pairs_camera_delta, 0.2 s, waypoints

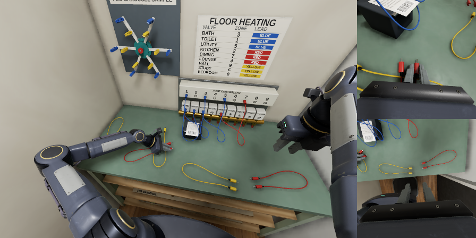R 321 88 410, 3 62 79, 98 13 -13, 32. L -58 178 821, 69 41 59, 21 67 -71, 13. Base. Camera 708, 0 -73 -69

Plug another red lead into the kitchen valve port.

R: position x=+0 y=+0 z=+0 | L: position x=+1 y=+0 z=+0 rotation rx=+0.0 ry=+0.0 rz=+0.0 grip=-13 | base forward=+0 left=+0 turn_left=+0.0
